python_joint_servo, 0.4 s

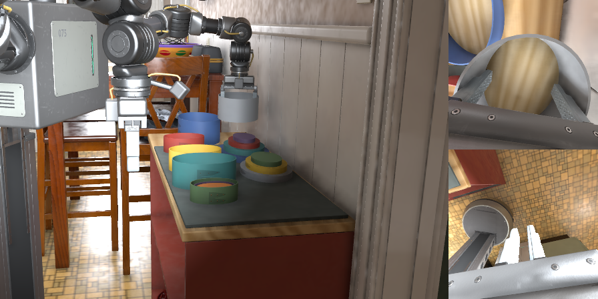R joints 126 48 -121 131 -73 16 -34, 410 -321 206, 0 0 -100, 40 -92 0, 15. L joints 128 75 -141 64 -82 14 -4, 383 734 146, 0 0 -100, 98 18 0, 103. Torso joints 676. Base. Camera 768 -1162 451, -22 95 -23, 97 23 2
right.servo_j([2.195, 0.843, -2.105, 2.290, -1.272, 0.273, -0.599])
right.gripper.move(0.015)
left.servo_j([2.240, 1.314, -2.458, 1.116, -1.430, 0.244, -0.071])
left.gripper.move(0.103)
torso.move(0.676)
base.move(0.000, 0.000, 0.000)

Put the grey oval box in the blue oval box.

left.servo_j([2.242, 1.314, -2.458, 1.116, -1.432, 0.244, -0.071])
left.gripper.move(0.107)
base.move(0.000, 0.000, 0.031)
